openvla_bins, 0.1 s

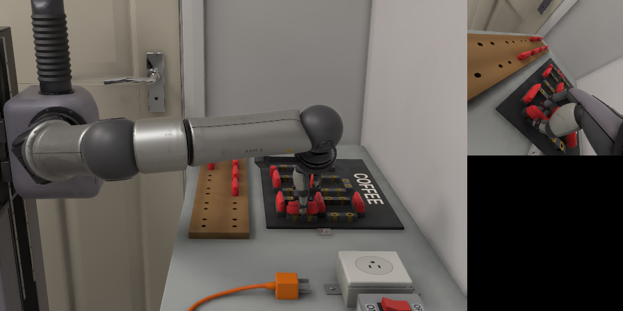R 120 87 988, 0 93 37, 7 -37 93, 8, tips 12 28 104, 20 49 105, 6 50 105, -8 36 47. Base. Camera 426, 0 -94 -33

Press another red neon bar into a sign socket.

129 131 129 128 128 128 0 128 129 127 128 127 128 128 128 127 128 128 128 128 128 128
